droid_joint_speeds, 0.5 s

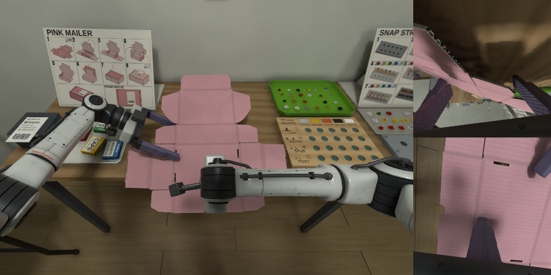R joints 57 18 -90 109 29 -90 -1, 436 -18 808, 47 1 -88, 88 2 47, 0. L joints 49 23 -37 47 99 -81 95, 571 101 850, -2 -85 -53, 100 2 -7, 124. Torso joints 383. Base. Head 0 49. Camera 148 0 1349, 66 0 -75, 0 -100 0

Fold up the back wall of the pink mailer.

[0.24, -0.24, 0.18, -0.64, 0.27, 0.21, -0.38, 1.00, -0.01, 0.01, 0.00, 0.03, 0.00, 0.00, 0.02, 0.03, 0.000, 0.000, 0.000, 0.000, 0.00, 0.00]
